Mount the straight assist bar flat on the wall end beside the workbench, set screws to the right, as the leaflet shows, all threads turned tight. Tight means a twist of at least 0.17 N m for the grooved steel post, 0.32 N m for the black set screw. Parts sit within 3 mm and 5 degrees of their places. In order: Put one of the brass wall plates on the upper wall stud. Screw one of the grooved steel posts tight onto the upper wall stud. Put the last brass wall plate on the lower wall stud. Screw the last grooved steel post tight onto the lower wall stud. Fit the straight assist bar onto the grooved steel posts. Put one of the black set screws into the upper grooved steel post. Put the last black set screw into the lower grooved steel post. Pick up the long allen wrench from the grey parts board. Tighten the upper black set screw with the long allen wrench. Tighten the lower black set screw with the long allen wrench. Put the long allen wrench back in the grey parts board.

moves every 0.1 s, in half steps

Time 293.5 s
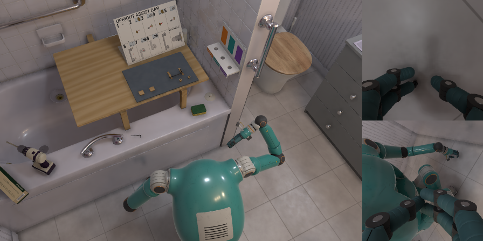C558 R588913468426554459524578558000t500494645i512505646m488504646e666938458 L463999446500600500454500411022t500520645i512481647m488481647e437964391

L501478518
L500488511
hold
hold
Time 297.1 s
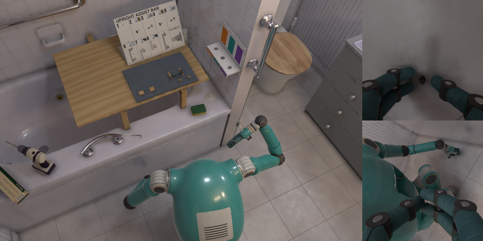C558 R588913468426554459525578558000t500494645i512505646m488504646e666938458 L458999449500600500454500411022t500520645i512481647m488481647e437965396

hold
hold
L500502500
L500506500
L502506501
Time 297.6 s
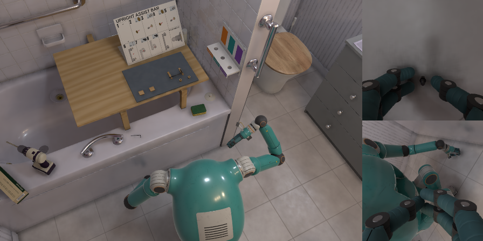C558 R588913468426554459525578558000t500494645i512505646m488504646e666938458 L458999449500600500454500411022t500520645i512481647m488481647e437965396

L500506500
L500506500
L500500500m500499500
hold
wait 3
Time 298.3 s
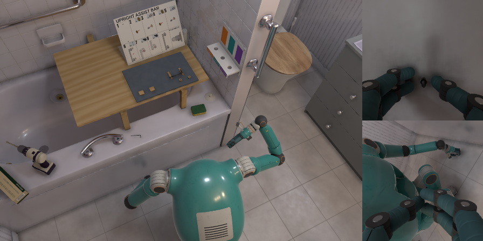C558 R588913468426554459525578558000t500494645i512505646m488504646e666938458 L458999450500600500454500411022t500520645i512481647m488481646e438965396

hold
L499498497
L500496496499500502500
hold
L501498498
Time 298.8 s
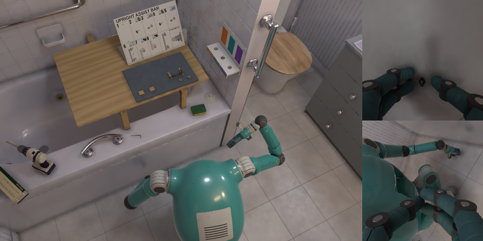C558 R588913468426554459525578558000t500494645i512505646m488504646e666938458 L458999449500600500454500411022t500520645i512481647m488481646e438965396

hold
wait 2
Lt500496500i500505500m500505500
hold
Lt500496500i500505500
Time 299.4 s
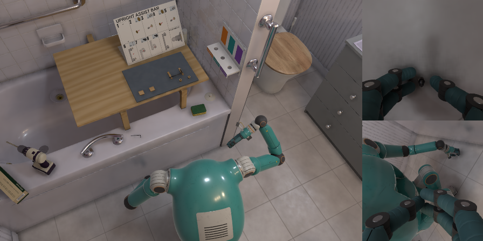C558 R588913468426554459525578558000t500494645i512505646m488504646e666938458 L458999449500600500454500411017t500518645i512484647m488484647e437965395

Lt500496500i500505500m500505500
Lt500496500i500505500m500505500
Lt500496500i500505500m500505500
Lt500496500i500505500m500505500
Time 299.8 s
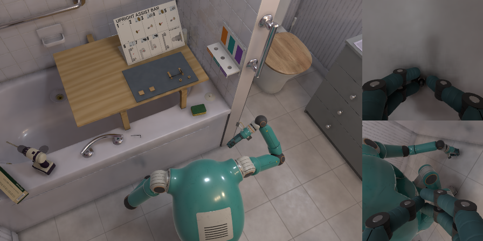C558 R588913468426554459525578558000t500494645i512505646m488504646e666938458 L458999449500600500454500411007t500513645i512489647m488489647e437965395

Lt500496500i500505500m500505500
Lt500496500i500505500m500505500
Lt500496500i500504500m500505500
Lt500496500
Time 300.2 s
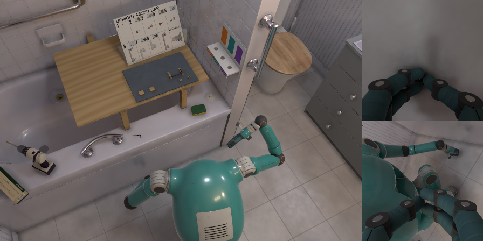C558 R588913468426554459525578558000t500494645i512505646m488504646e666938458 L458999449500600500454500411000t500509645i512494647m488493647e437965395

Lt500498499i500502499m500502499
Lt500496497i500503498m500504497
hold
Lt500495498i500504499m500506498
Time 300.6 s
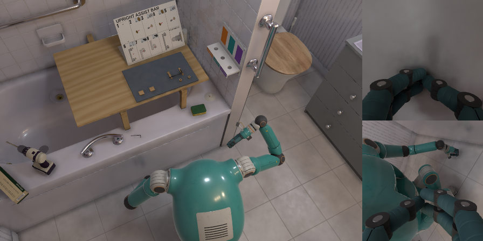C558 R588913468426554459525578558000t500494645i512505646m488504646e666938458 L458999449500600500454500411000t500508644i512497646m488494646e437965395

hold
hold
L500498500
L500494500
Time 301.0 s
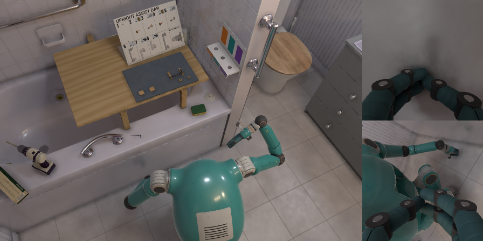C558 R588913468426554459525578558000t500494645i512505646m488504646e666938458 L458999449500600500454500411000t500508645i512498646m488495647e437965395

L500490500
L500486500
L500480500
L500478500
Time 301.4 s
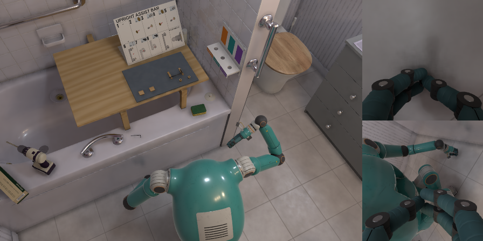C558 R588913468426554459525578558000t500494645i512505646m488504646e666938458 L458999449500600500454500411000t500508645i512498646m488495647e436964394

L500478500
L500480500
L500486500
hold
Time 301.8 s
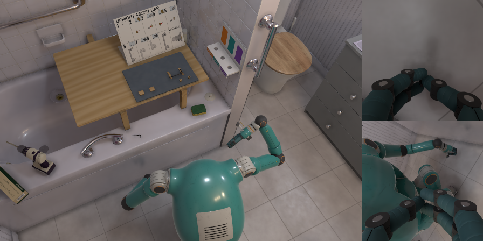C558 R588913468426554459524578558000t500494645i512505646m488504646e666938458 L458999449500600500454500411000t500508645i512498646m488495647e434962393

hold
hold
L501502498503494488500
L500504494506490476500
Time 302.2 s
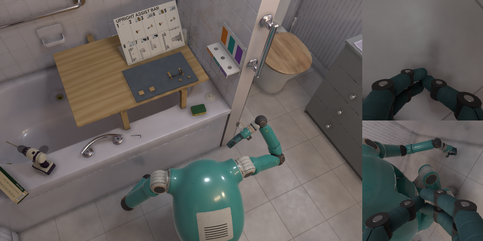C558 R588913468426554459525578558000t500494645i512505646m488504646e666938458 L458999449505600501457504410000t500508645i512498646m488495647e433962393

L499506491508488471500
L499506491511486470500
L499506493511484470500
L499506493508486471500
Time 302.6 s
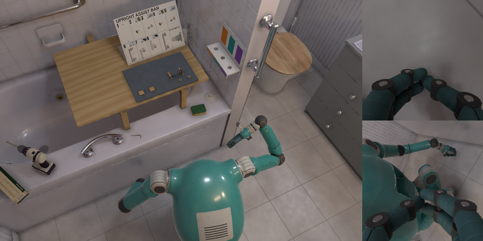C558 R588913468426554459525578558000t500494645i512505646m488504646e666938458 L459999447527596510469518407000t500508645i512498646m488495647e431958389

L500504494508486471500
L499504491509486469500
L499506491511486470500
L500506494511484470500
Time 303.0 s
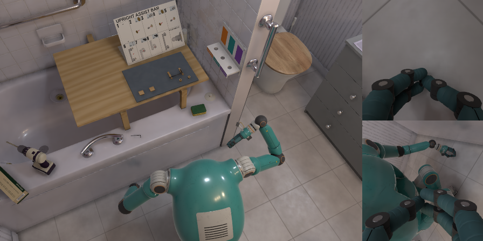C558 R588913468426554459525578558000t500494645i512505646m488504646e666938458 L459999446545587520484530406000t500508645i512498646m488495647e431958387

L500506494509484469500
L500506494509486469500
L503506493510486472500
L503508493510486472500
